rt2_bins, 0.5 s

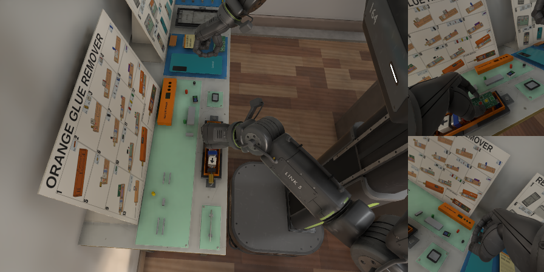R 382 -233 128, 0 21 -98, 100 0 0, 0, tips 15 33 90, 17 42 91, 6 37 57, -8 35 51, -18 34 46. L 348 -41 45, 2 -42 -91, -100 -3 -1, 9, tips 13 -25 104, 13 -56 105, 6 -37 56, -8 -35 50, -18 -34 46. Base. Camera 369 298 687, 1 -45 -89, -100 -6 2

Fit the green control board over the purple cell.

0 128 128 128 128 128 128 255 128 128 128 128 128 128 128 128 128 128 128 128 128 128 128 127 129 123 128 128 128 235 128 128 128 128 128 128 128 128 128 128 128 128 128 128 128 128 128 128
